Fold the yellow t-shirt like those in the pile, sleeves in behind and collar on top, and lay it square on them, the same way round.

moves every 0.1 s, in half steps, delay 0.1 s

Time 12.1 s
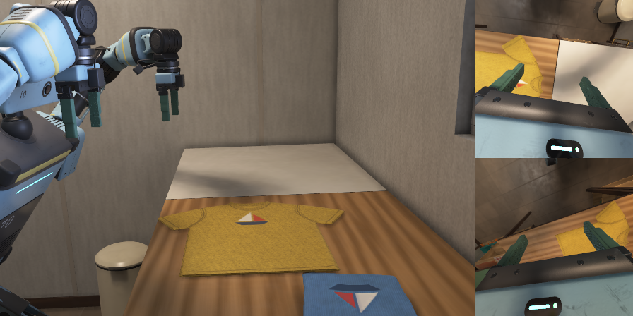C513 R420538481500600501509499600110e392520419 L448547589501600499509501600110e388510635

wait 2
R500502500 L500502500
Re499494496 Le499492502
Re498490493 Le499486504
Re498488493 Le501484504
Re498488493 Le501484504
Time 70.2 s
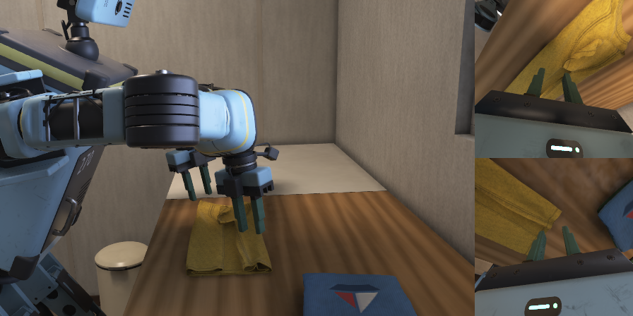C513 R503591474512599497575489435033e473519404 L473590526519598501577485562036e477540601

R512504502503532505500 L493504445494466500500
R510506501502532507500 L492506447493468502500
R509506503504530508500e506502508 L494506448493468502500
R508506503502530507500e506500508 L494506448493466502500e510510446
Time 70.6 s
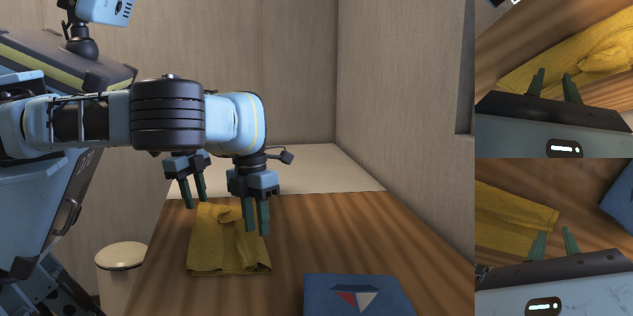C513 R505592474505600497558494419033e475520406 L471591514518598501558489580036e480544588

R506506502502530507500e506504508 L494506449493466502500e505504447
R505506504503530505500 L494504449494468500500e504494449
R505510504502530507500 L494508449493468502500e506488451
R503508503502530507500 L496508450493468502500e503492453
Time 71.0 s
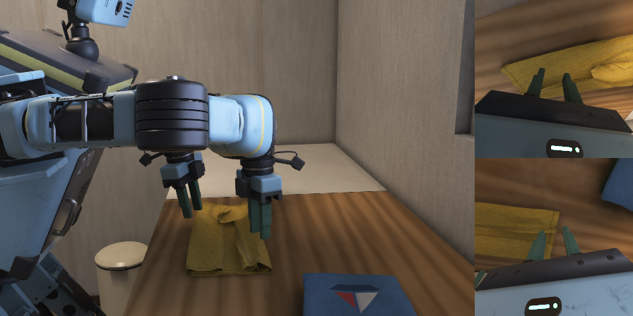C513 R506593475500600497540497409033e475521407 L470592504517599501539493592036e481544579

R501508503503530505500 L497510453496474501500
R501510504503530505500 L497512453497480501500
R501514504501524504500 L499516453497482501500
R501516504500516500500 L503518454497482501500
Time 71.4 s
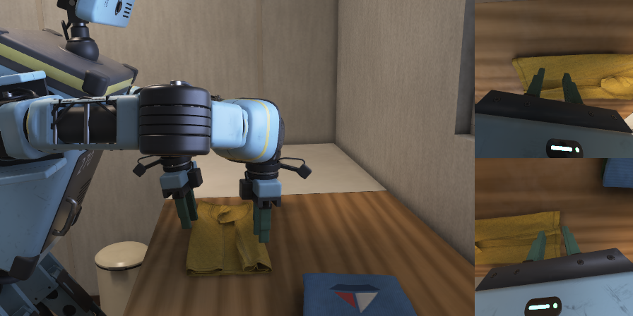C513 R507596476495600499517500402033e476523408 L470595492515599501519496598036e481545566

R499520504500512500500 L504522455497484503500
R499524502500510500500 L504524455495484503500
R501526503500510500500 L505526460496484501500
R501526503500510500500 L506524464497486501500
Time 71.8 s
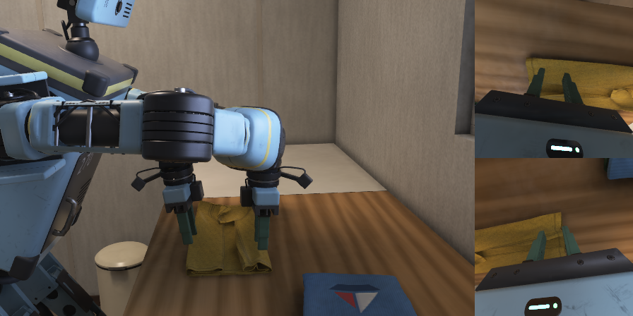C513 R507601476495600500509500400033e477526409 L471600483513599501507498600036e479549558

R499522502500508500500 L504520470497488501500
R499518502498508499500 L504516474498490499500
R499514502 L503512480498492499500
R499510502501504498500 L502510488
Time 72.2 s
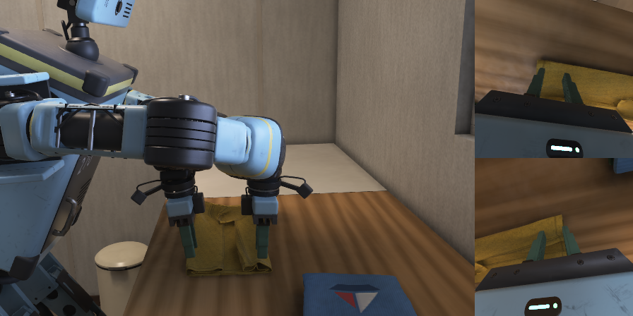C513 R507605477495600499503499400033e478528410 L471604477513599501499500600036e478551554

L502506494500498500500
hold
hold
hold
R500506500 L501504498
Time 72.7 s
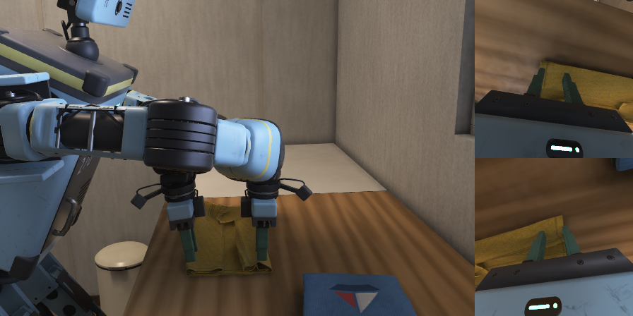C513 R507606477495600500502500400033e478528410 L472605476513599501498500600036e477552552

R503514499499500502500 L501510496
R503518499 L504516495499500502500e499500496
R503516499 L504516493
R502514501 L503514492
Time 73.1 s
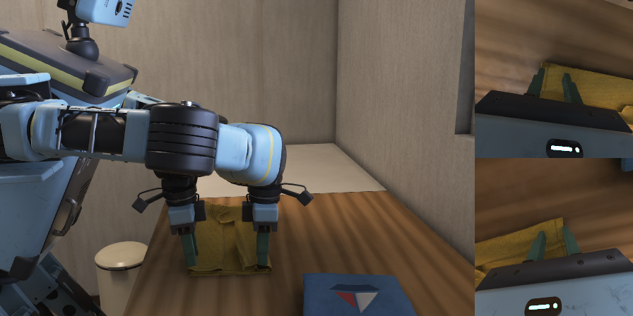C513 R507609477494600500502500400033e478530411 L472608475512599500498500600036e477552551

R502514501500498500500 L502512494
L503508499
hold
R500500500 L500500500500500500497
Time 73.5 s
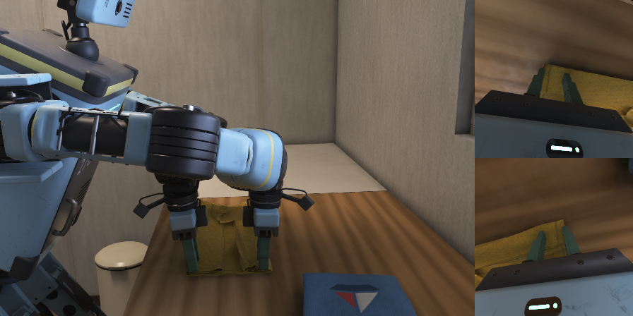C513 R508611477494600499503500400033e478531411 L473609474512599500498500600036e476553551

hold
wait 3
R500502500 L500502500
R500506500 L500506500
R500508500 L500508500
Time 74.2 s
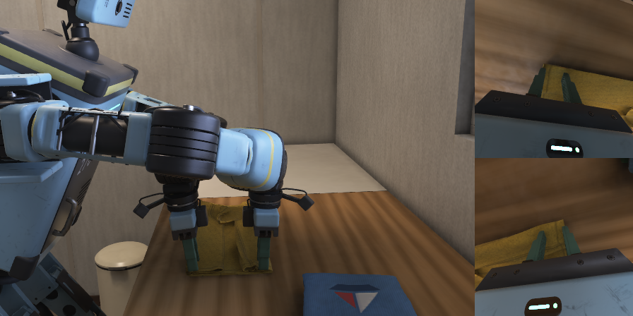C513 R507611477494600500503500400033e478531411 L473609474512599500498500600033e476553551

R500508500 L500506500
R500508500 L502506501
R500508500 L502508501
L502508501
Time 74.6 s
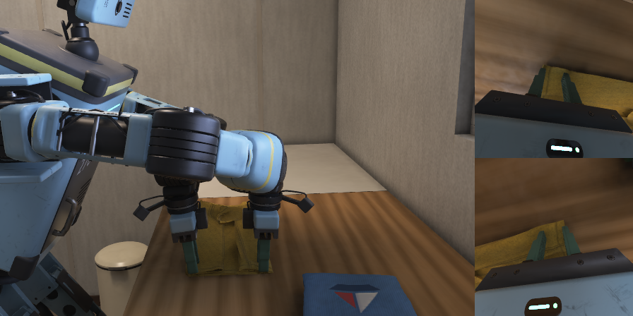C513 R507612477494600500503500400033e478532411 L473611474512599500498500600033e476554551

L502508501
hold
L502506501
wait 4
R501506498500500500496 L502506501500500500497
hold
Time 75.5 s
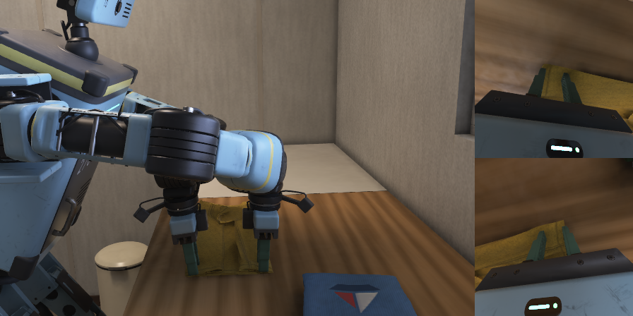C513 R507612477495600500503500400033e478532411 L473612474512599500498500600033e476555551

R500506500
hold
R500508500499500502496 L502506501500500500497
hold
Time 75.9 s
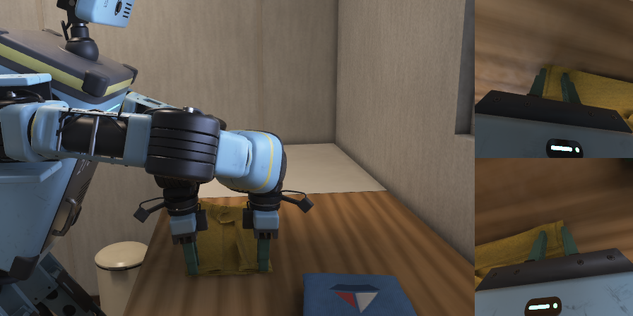C513 R507612477495600500503500400026e478532411 L473612474512599500498500600028e476555551

L501508503502498501497
R501508498500500500497
R501506498500500500495 L502506501500500500497
hold
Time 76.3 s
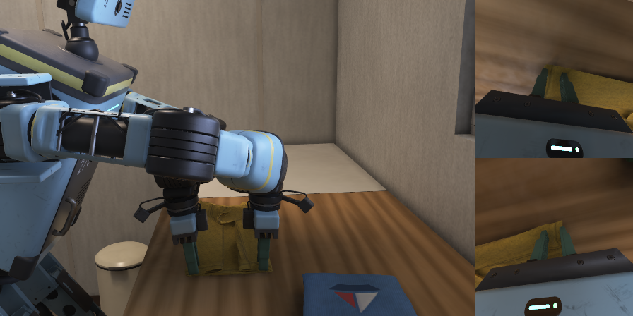C513 R507612477494600500503501400021e478532411 L473612474512599500497500600023e476555551

R499508497
hold
R501508498498500499495 L501508503502500501495
hold
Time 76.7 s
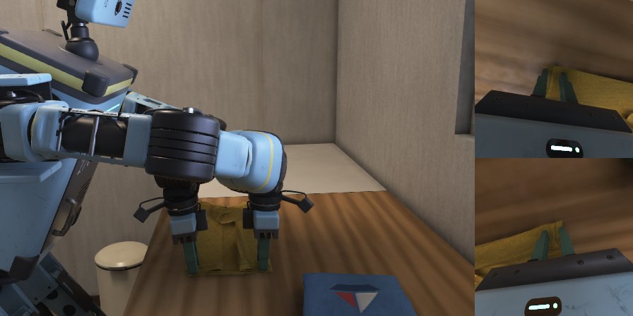C513 R507612477495600500503500400017e478532411 L473612474512599500498500600019e476555551

L501506503
R499506497
R499506497499500502495 L501508503500500500495
R501508498
L501506503
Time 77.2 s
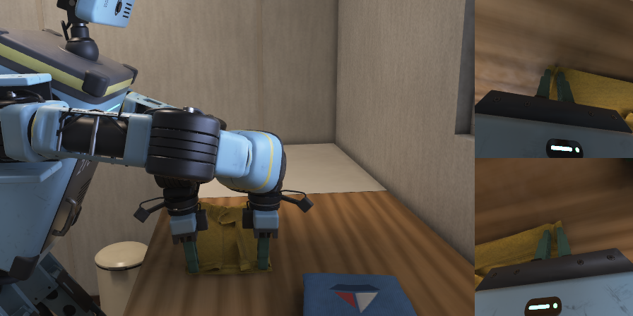C513 R507612477495600500503500400013e478532411 L473612474512599500498501600014e476555551

hold
R501508498500502500496 L502506501501500503496
hold
L501508503502500501497
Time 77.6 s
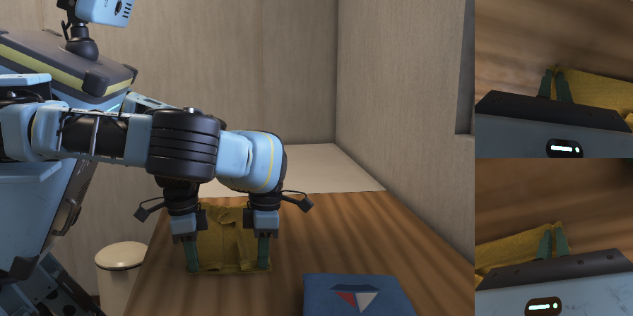C513 R507612477494600500502500400010e478532411 L473612474512599500498501600011e476555551

hold
R501508498498500499497 L501506503500500500497
hold
hold
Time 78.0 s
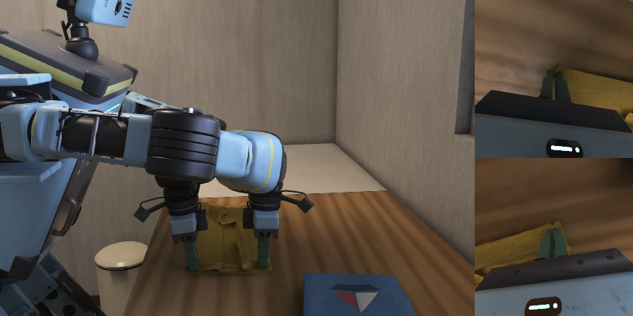C513 R507612477495600500502500400006e478532411 L473612474512599500498501600007e476555551

R499508497499500502500
hold
R500506500
L501508503
R501508498
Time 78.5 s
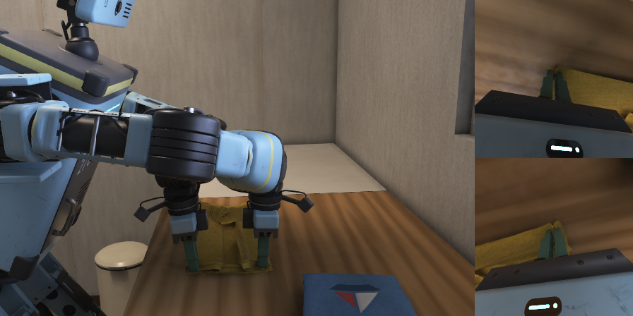C513 R507612477494600500502500400006e478532412 L473612474512599499498501600007e476555551

hold
L501506503
hold
hold
L502508501
hold
L501506503
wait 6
L502508501
hold
L501506503
hold
hold
hold
L502508501
hold
hold
L501506503
hold
hold
hold
L502508501
hold
hold
hold
L501506503
hold
hold
hold
L502508501
hold
hold
hold
L501506503
hold
hold
hold
L502508501
hold
hold
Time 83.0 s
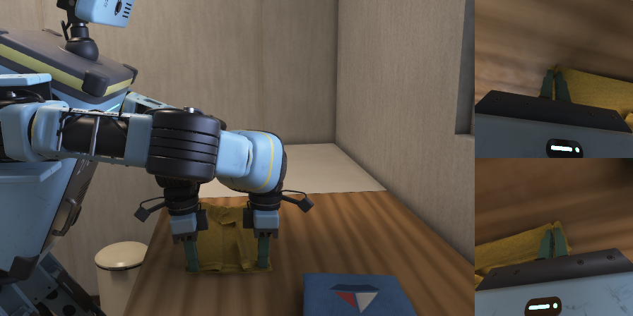C513 R507612477494600500502500400006e478532412 L473612475512599500498501600007e476555551

hold
L501506503
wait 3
R501504498 L502502501
R501496498 L502494501
R501486498498500499500 L500484500498500499500
R501478498496500499500 L500476500
R501468498494498500500 L498468499496500499500
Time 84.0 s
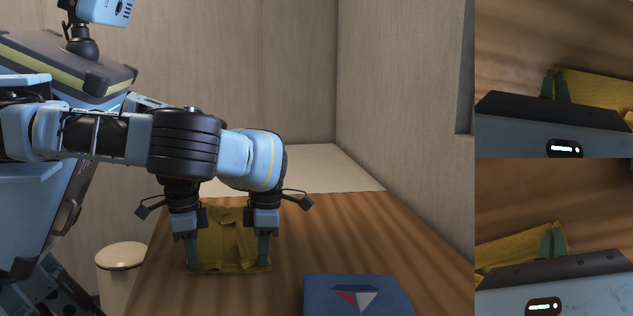C513 R508610477494600499502499400005e478531412 L473610475512599499498501600006e476554552

R501462498494498500500 L499462497496500501500
R501460498496500501500 L499458496496500501500
R499460496494500500500 L499458496496500501500
R501458496494500500500 L500458494494500500500
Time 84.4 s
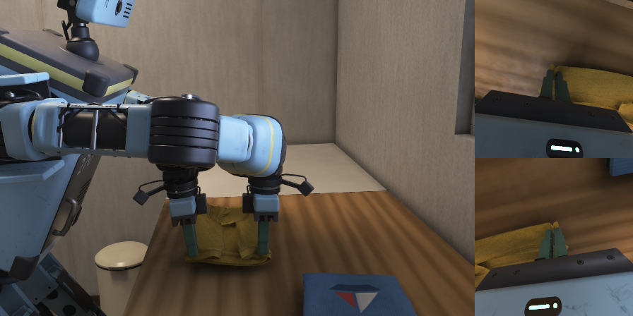C513 R508602476494600495503495400005e478526412 L473601474512599496498505600006e478551553

R501458496494500500500 L500458494494500500500
R501458492494500500500 L500458494494502500500e506478502
R499458491494500500500 L501458490494502500500e506476500
R501458490494500500500 L499458489494500500500
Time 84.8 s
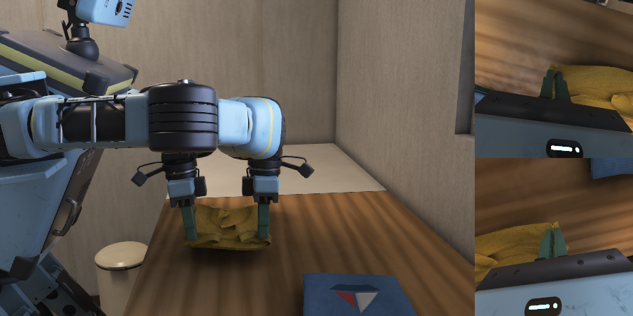C513 R508594475495599490503490401005e478522412 L473592473512599491499509600006e478547553

R501460490494500500500 L499458489494500500500
R501458490494500500500 L501458490494500500500
R499458491494500500500e497472503 L501460490494500500500
R500458494494500500500e498468506 L501458492494502500500
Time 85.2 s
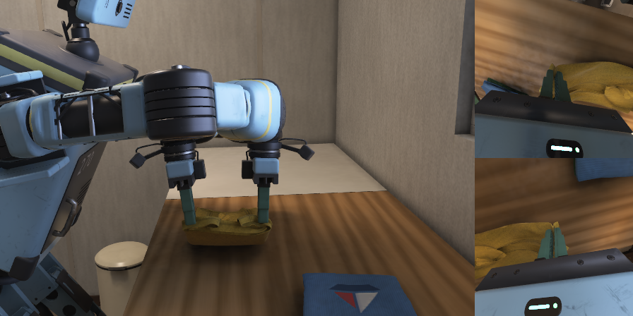C513 R508584473495599485503486401005e478517412 L473583471512598487499514599006e479544553

R499458496494498500500 L499458496494502500500
R500460500494498500500 L501458498492500499500
R500460500492500499495 L501460498492500499500
R500460500492500499500 L500460500494500500500
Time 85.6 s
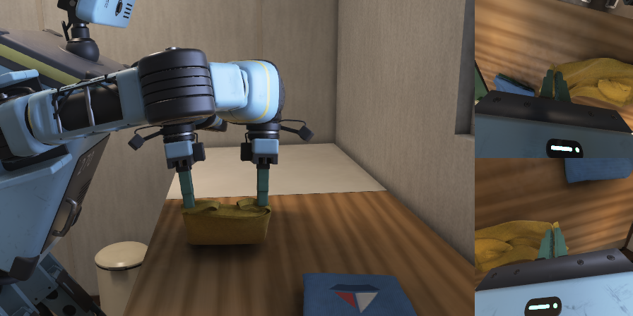C513 R508574472496598480504480402005e477510414 L473573469512597481500520598006e480539553

R500460500494500500500 L500462500494500500500
R500466500496500501500 L502468501494502500500
R500474500496500501500 L502472501
R499482502496500501500 L500480500498500499500
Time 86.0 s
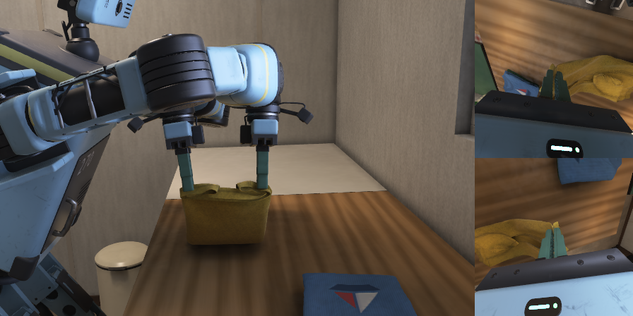C513 R508567472496597476504476403004e477507416 L473566469512596477500524597006e480537554

R500486500 L500486500498500499500
R500492500
L500498500
hold
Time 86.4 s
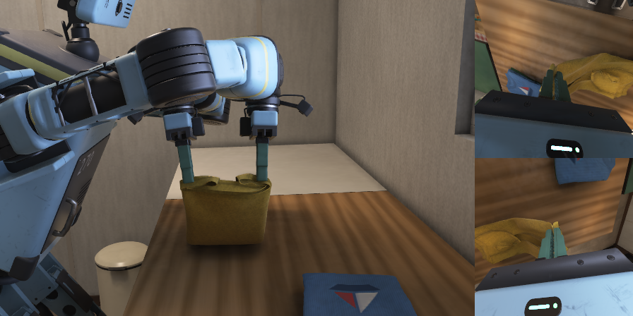C513 R508564472495597474504475403004e477505417 L473562469512596475501525597006e481536554

hold
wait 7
Le503482509
Le504468512
Le503464509
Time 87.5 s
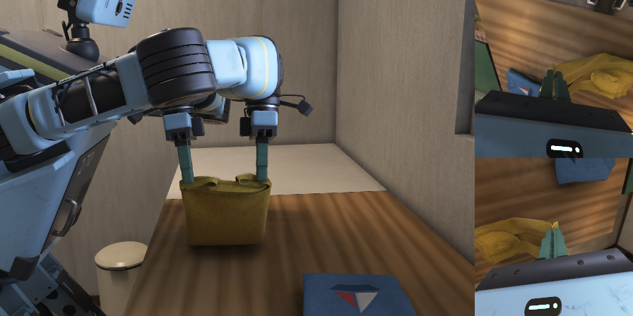C513 R508564472495597474504475403004e477505417 L473562469512596475501525597006e481534555

R501500496 L499500497e502470507
R501500490498500499500 L499500489497500501500e500482500
R500500481 L500500481
R501500473498500499500 L501498473498500499500
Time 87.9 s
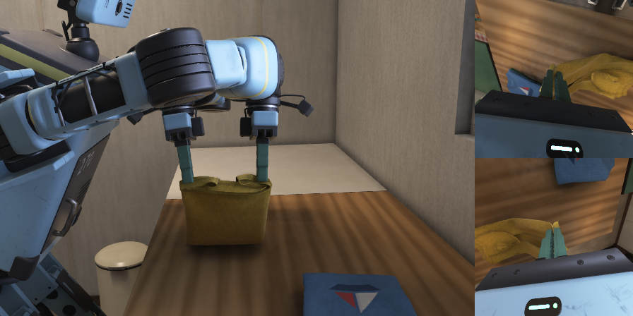C513 R508564471496596474504474403004e476505416 L473562468512596475500525597006e481528556

R501500466497500501500 L501500466496500499500
R500500462496500501500 L500500462496500501500
R500500462496500501500 L500500462496502501500
R501500465496500501500 L499500464494502498500
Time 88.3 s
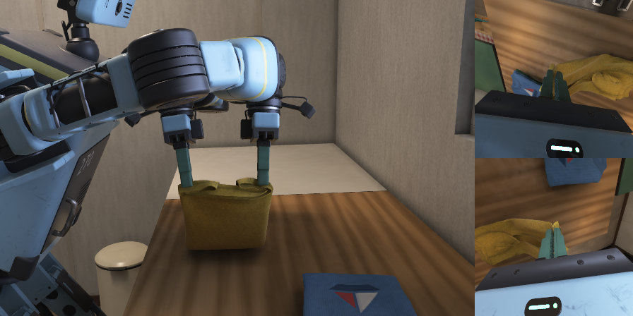C513 R508564464496596472504472404004e474505411 L473562462512596473500527596006e480528550

R502500469494500498500 L500500468494500498500
R500500475494500498500 L500500475494500500500
R499500483496500501500 L499502483
R501502492496500501500 L501504492496500501500
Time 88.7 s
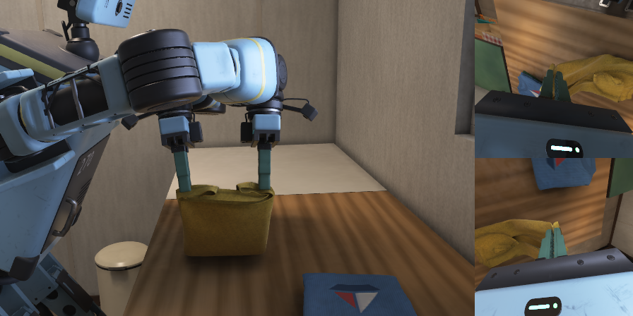C513 R508564457496595469504469405004e472506407 L473562455512594469501531595006e478529546

R502510501 L500512500496500501500
R501522509498500499500e507502511 L499522508
R499530515498500499500 L499530515498502499500
R499530521498500499500 L499530521498502499500
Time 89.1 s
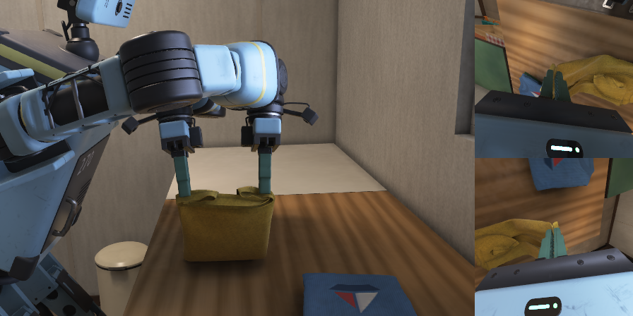C513 R508567457496594467504467406004e473506409 L473566455512594467501533594006e479532548

R500526525497500501500 L498526525
R499514527 L499514527
R498506531 L498506531
R498500537 L498502537
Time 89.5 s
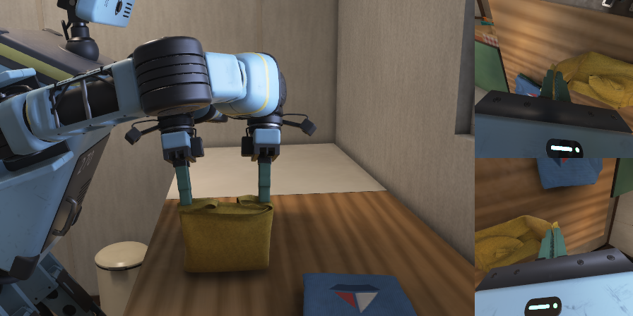C513 R508572462495594465504465406004e476508413 L473570459512593466502534594006e480535552

R499500542 L499500542
R498502544 L497500546
R497502546 L497500546
R497500546 L497502546
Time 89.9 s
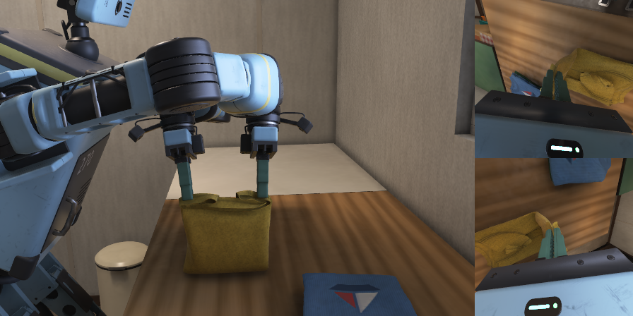C513 R508572471495594465504466406004e479508420 L472571468512593466502534594006e482536561

R497502546 L496502545
R497506546 L496504545
R497508546501500498500 L498508544
R499512546 L499514546
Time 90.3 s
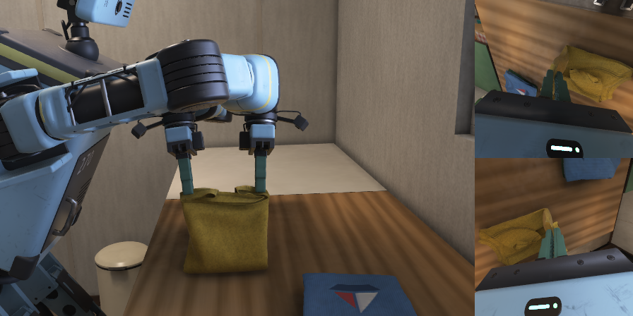C513 R507572481495594465504466406004e482509429 L471571478512593466502534594006e482538570

R499516546e508504545 L497516546
R497520546 L497520546
R498520544 L498520544
R499520542 L497520541
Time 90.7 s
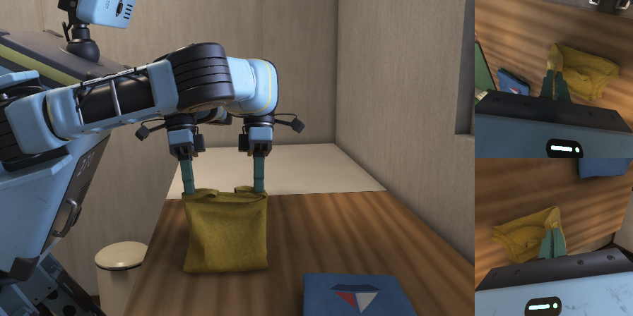C513 R506576492496594466504466406004e484511440 L471575489512593466502534594006e482542583

R499522540 L497524539
R500524538 L498524537
R499526535 L498526537
R499528535 L499528535
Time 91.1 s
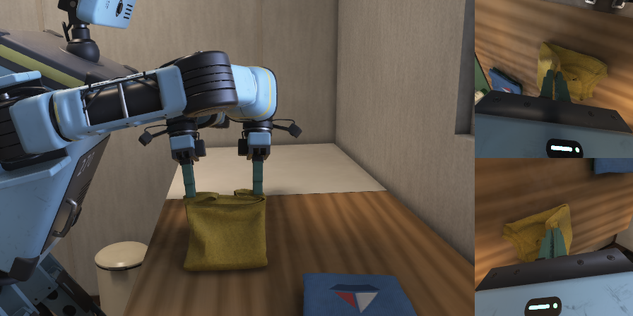C513 R506581500496594466504466406004e485514447 L471579497512593466502534594006e480545589

R499528535 L497530535
R497530533 L497530533
R498532531 L498530531
R501532530 L498532531
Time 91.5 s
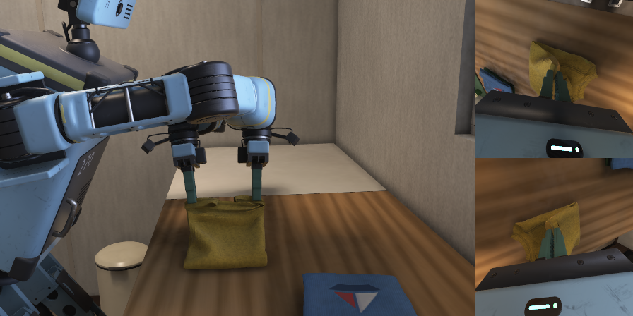C513 R506587507496594466504466406004e485518454 L470586505512593466502534594006e477549598

R501532530 L498532531
R499532529 L499532529e480510535
R499532527 L499532527
R501530523 L501530523
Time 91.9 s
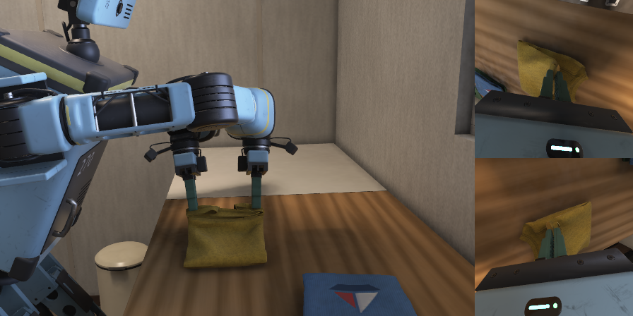C513 R506595515496594466504466406004e484524463 L470594512512593466502534594006e472553608

R500530519 L497528520
R501524517 L499522516
R499518515 L500518513
R499514510 L499514510
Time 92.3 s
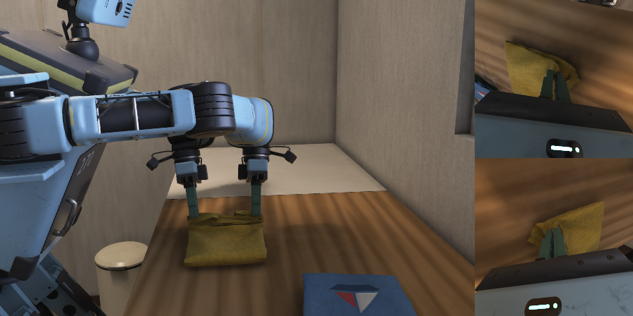C513 R506600518496594466504466406004e484527467 L470599516512593466502534594006e469555611

R500510506 L500510506
L501506503
L500502500
hold
